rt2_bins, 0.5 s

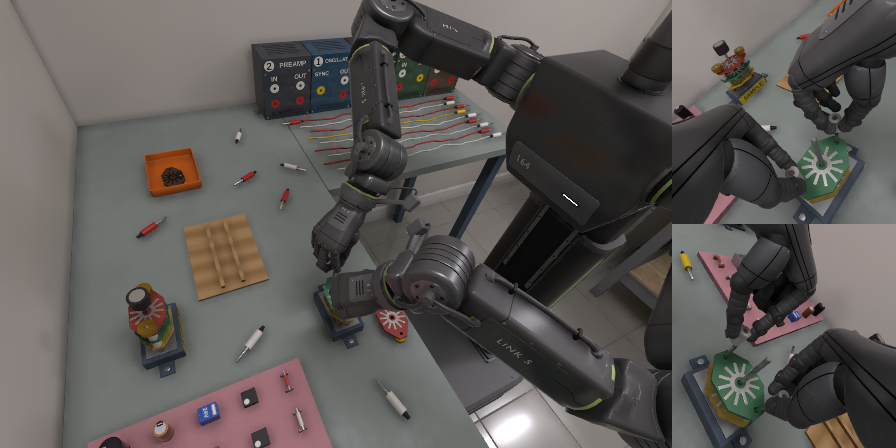R 545 -30 125, 0 4 -100, 91 42 1, 4, tips 13 30 104, 18 44 105, 4 49 105, -11 41 102, -24 42 92. L 551 36 129, -24 -25 -94, -90 42 12, 4, tips 13 -25 105, 14 -45 106, 6 -38 55, -8 -35 50, -18 -34 45. Base. Camera 738 275 619, -34 -59 -73, -91 41 9

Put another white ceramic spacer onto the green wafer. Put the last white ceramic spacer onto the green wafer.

0 128 128 103 127 127 128 255 128 128 128 128 128 128 128 128 128 128 128 128 128 128 128 128 128 100 128 130 128 253 128 128 128 128 128 128 128 128 128 128 128 128 128 128 128 128 128 128
